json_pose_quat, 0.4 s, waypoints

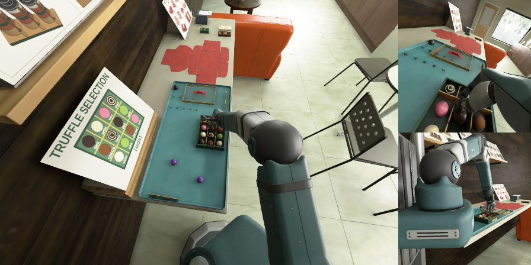R 339 629 48, -23 25 -94, 78 63 -2, 0, tips 16 38 125, 17 50 125, 6 45 63. Base. Head 55 58. Camera -20 230 797, 30 43 -85, 82 -57 0
{"arm": {"position": [0.339, 0.629, 0.048], "rotation": [0.159, -0.426, -0.888, -0.067], "gripper": 0.000, "thumb": [0.016, 0.038, 0.125], "index": [0.017, 0.050, 0.125], "middle": [0.006, 0.045, 0.063]}, "base": [0.000, 0.000, 0.000], "head": [0.959, 1.014]}

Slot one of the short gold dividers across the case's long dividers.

{"arm": {"position": [0.338, 0.628, 0.045], "rotation": [0.158, -0.427, -0.888, -0.067], "thumb": [0.016, 0.037, 0.125], "index": [0.017, 0.051, 0.125], "middle": [0.006, 0.046, 0.063]}, "head": [0.957, 1.014]}
